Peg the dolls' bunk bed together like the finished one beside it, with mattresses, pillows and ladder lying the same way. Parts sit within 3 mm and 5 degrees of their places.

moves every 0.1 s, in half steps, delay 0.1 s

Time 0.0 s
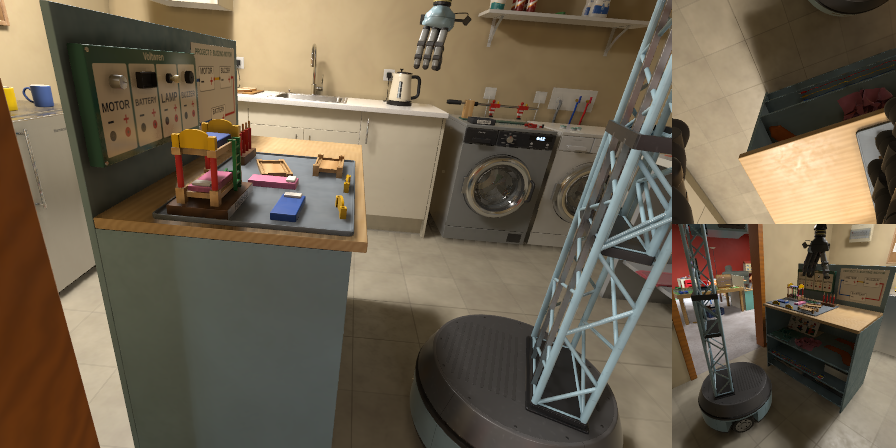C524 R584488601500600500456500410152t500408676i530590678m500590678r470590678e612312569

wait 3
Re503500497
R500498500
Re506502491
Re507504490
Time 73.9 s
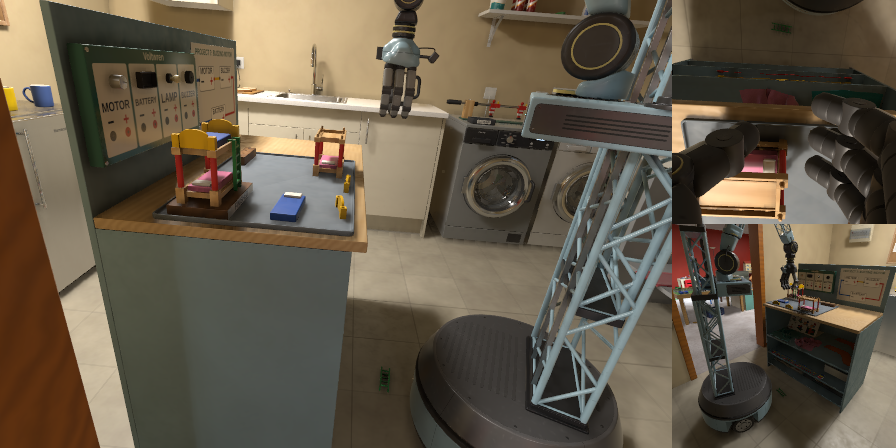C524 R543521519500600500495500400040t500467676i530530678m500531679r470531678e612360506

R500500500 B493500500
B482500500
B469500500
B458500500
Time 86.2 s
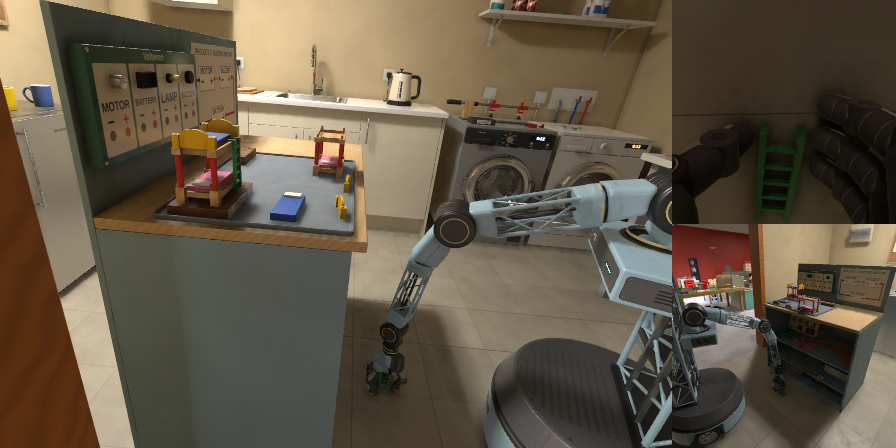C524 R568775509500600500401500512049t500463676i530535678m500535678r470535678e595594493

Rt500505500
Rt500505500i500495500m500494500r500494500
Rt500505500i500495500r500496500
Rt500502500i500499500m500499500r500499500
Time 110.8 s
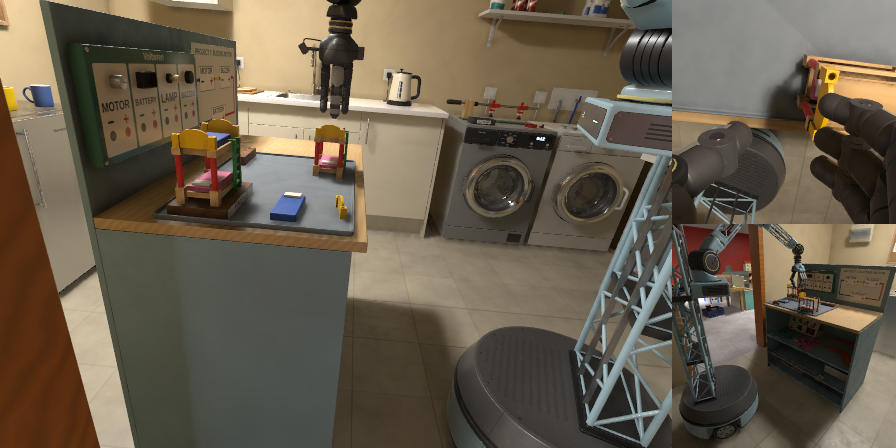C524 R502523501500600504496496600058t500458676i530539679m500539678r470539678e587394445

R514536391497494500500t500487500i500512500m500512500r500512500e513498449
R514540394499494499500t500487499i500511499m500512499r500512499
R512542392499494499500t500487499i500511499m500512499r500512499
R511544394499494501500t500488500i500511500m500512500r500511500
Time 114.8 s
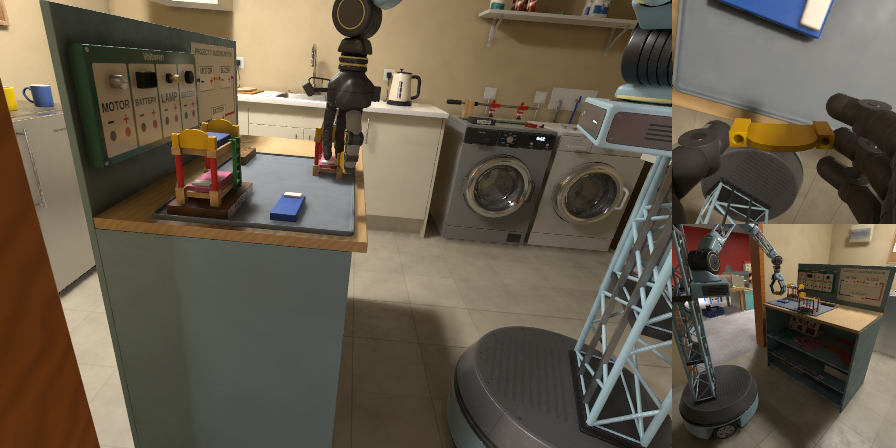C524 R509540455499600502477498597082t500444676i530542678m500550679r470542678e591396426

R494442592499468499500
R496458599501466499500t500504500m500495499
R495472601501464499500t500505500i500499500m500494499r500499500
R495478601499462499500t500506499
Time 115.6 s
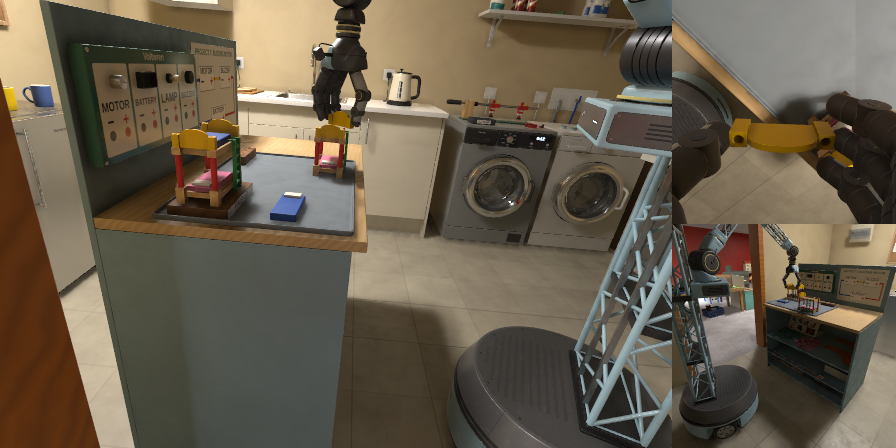C524 R506525497499600501431499572082t500445676i530542678m500550678r470542678e591388455

R495482603500464500500t500501500e493506562
R495482603500464500500e493510562
R495484603500464500500
R495484603501464501500i500501500r500501500
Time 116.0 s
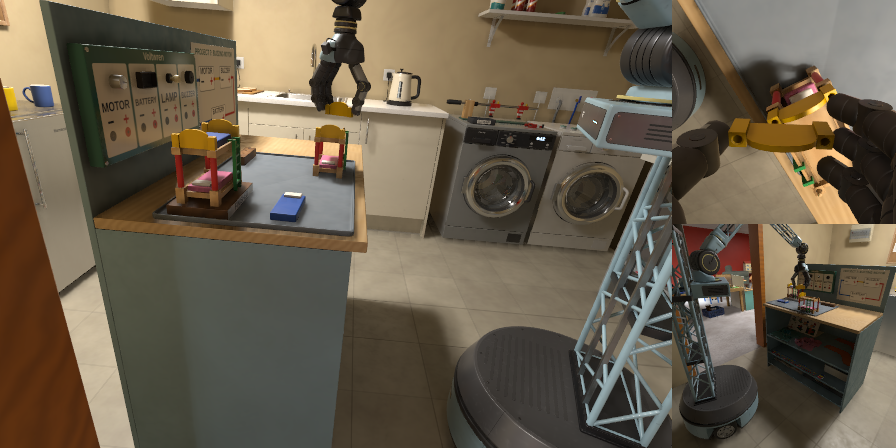C524 R504520523499600500412499547083t500444676i530543678m500550678r470542678e589390473

R495486603501462501500
R495492601500462500500
R495508601500464500500t500503500
R494526598500466500500t500504500i500499500r500499500
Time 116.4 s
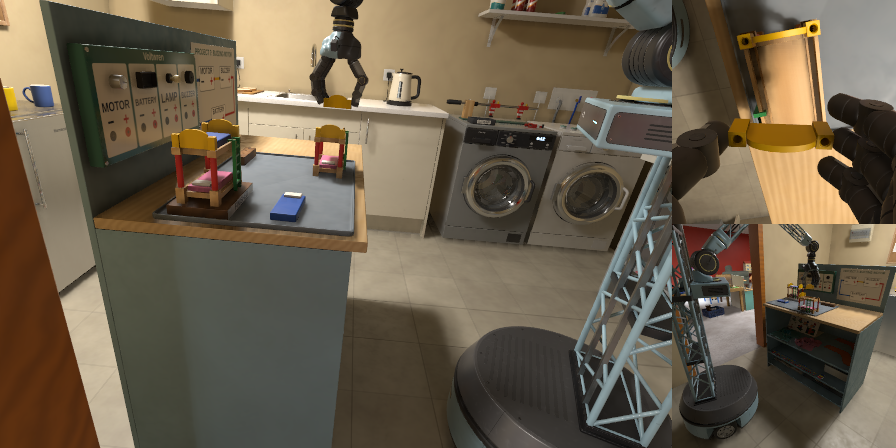C524 R503519542499600500403499524083t500444676i530543678m500550678r470543678e588392485

R496548576500474500500m500495500
R498562554501482501500
R499556527501490501500t500503500e481532520
R499536510501496501500
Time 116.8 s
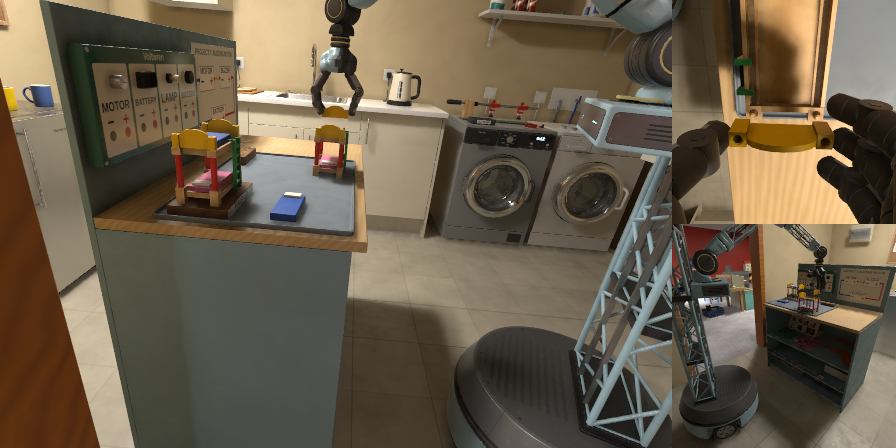C524 R502529557499600500400499506082t500444676i530543678m500550678r470542678e584401499

R500516500t500502500i500501500r500501500
R501506499
Rm500496499
hold
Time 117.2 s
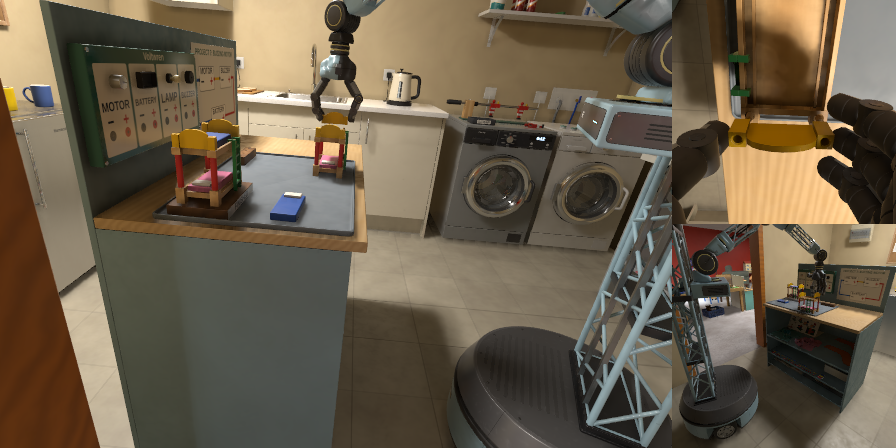C524 R501533558498600500400498505082t500444676i530543678m500550679r470543678e583404499

Rm500495499
R499502501499500501500t500503500m500495500
R496504501497498503500
R497506500496498501500
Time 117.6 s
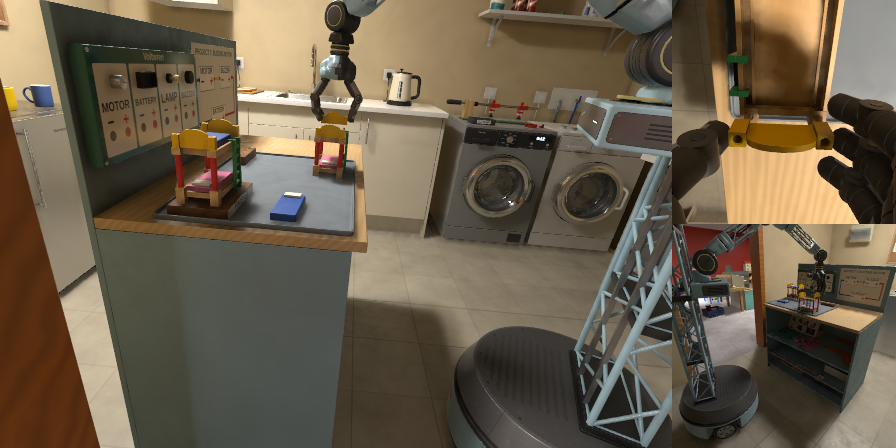C524 R501533558498600499400498505082t500444676i530543678m500550678r470543678e583404500

R499508499
R499518499499500501500
R500524500
R501518501
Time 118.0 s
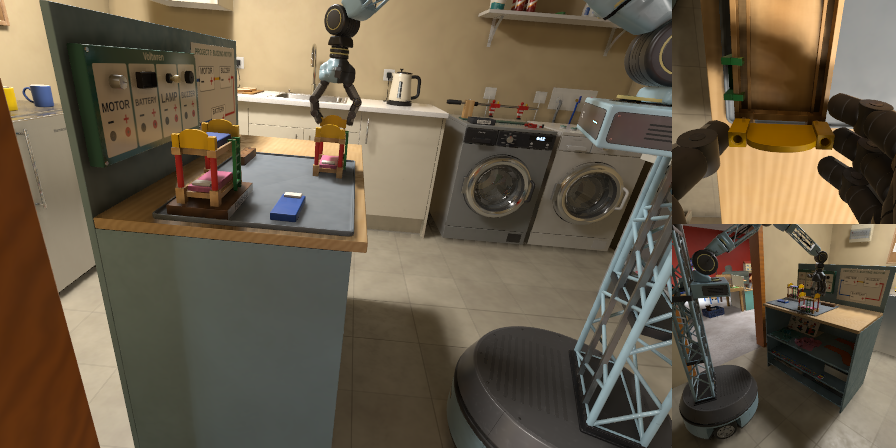C524 R501536558497600498400497504082t500444676i530543678m500550678r470543678e582406502

hold
hold
hold
R500502500t500502500m500496500
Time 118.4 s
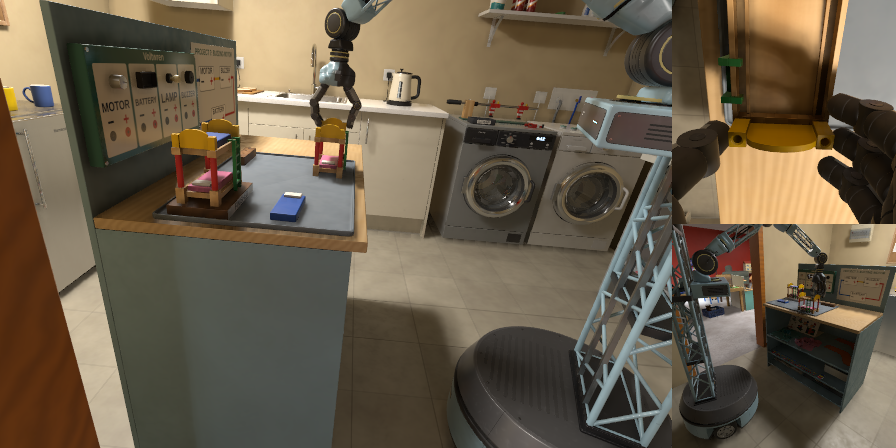C524 R501538558497600498400497504082t500444676i530543678m500550678r470543678e582406502

Rt500501500m500499500
Rt500499500m500501500
R500500500i500501500r500501500
R500498500t500499500i500502500m500501500r500502500
Rt500498500m500501500
R500496500t500496500i500504500m500503500r500504500
R500490500t500493500i500509500m500506500r500509500
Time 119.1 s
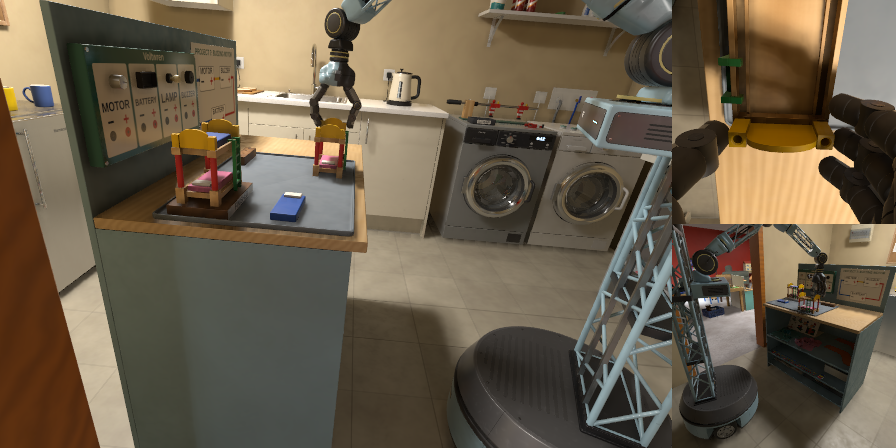C524 R501538558497600498400497504086t500443676i530545678m500551678r470544678e582406502

R500468500t500491500i500515500m500509500r500515500
R500446494t500491500i500515500m500509500r500515500
R494428469t500495500
R489430437t500499500
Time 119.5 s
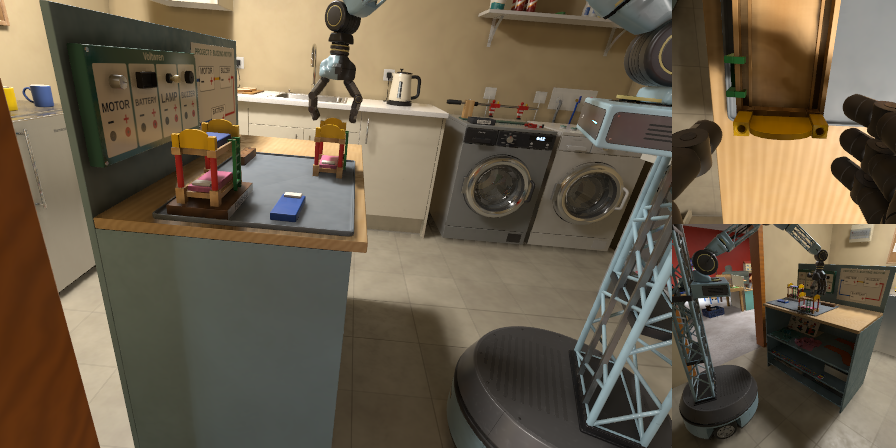C524 R501531557497600498400497504102t500434676i530558678m500560678r470558678e584403501

R481458404501502499500t500501500
R477494386t500502500r500501500
R473520379e486496431
R475530379500500497500
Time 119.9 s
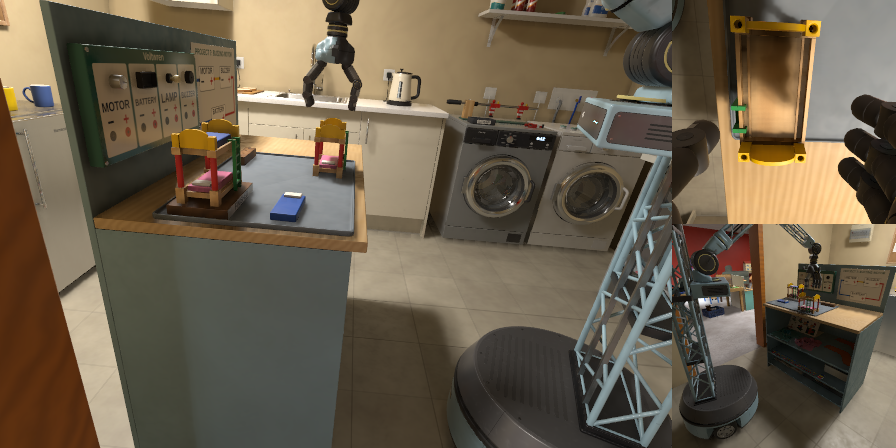C524 R497522539497600498400497505105t500434676i530563678m500562678r470562678e586396489

R477534380
R475534382
R475534382500502500500
R477534380
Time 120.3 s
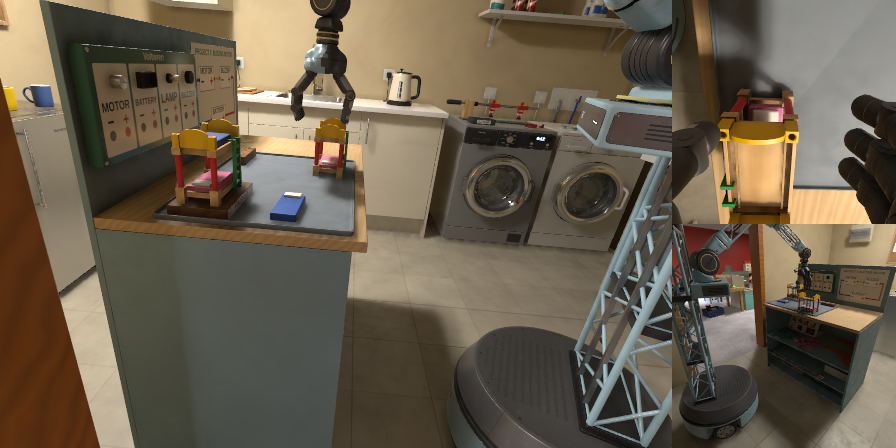C524 R492529512498600499400498505105t500434676i530563678m500562678r470562678e583397476

R477536380
R477536380500500500500e482522432
R477534380501500499500
R475534379
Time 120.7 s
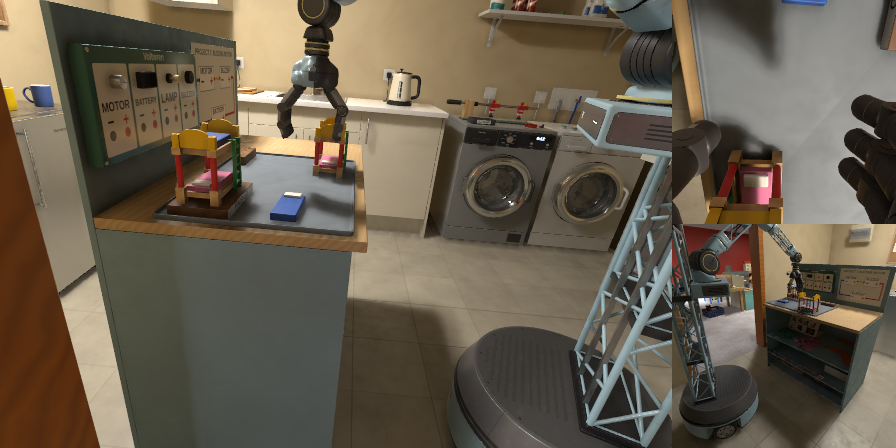C524 R487537486499600499400499507105t500434676i530563678m500562678r470562678e579401462

R475534382500502500500
R478538384
R477542386
R480544394500500500500
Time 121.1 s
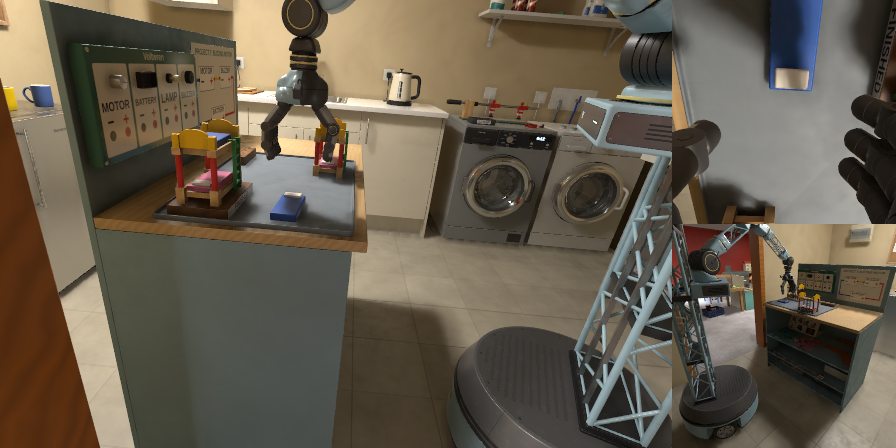C524 R482545460500600500400500508105t500434676i530563678m500563678r470562678e575408448

R483542422
R491536452
R497522480
hold
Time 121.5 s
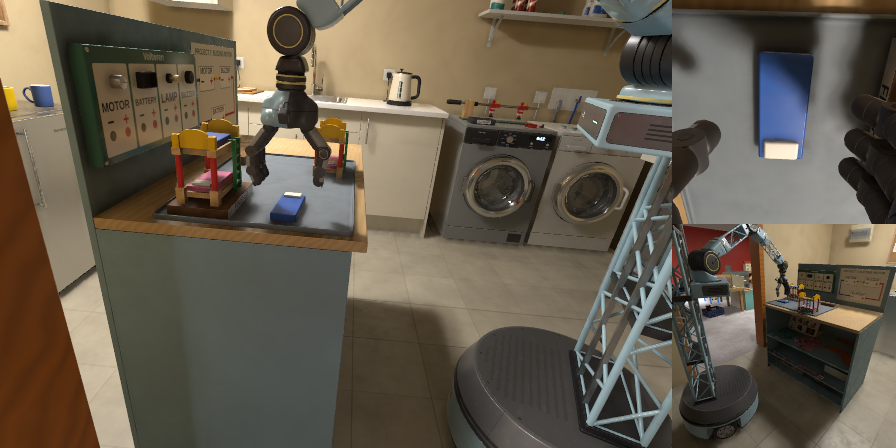C524 R479554443500600500400500508105t500434676i530563678m500563678r470562678e572416439

hold
hold
hold
hold
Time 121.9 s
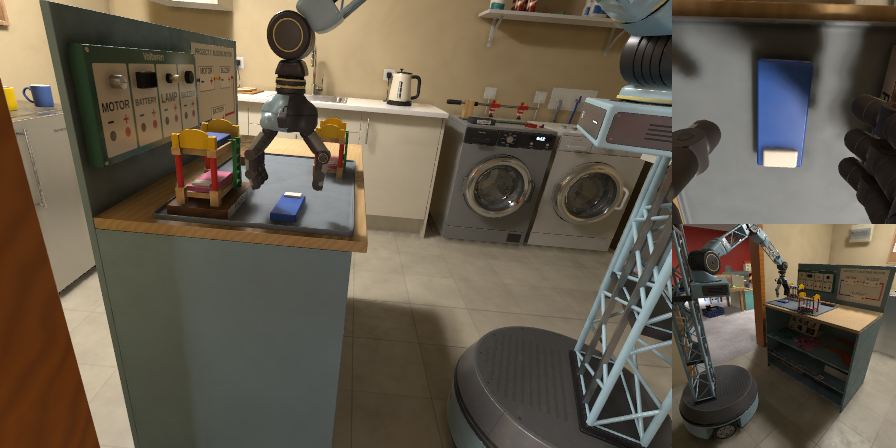C524 R479555442500600500400500508105t500434676i530563678m500563678r470562678e572417439

R501516501t500504500i500497500m500497500r500497500e494512494
R503536500499500499500t500507500i500493500m500494500r500494500e489524492
R501550499t500510500i500490500m500490500r500491500e484530496
R500550500t500510500i500489500m500489500r500489500e484530502
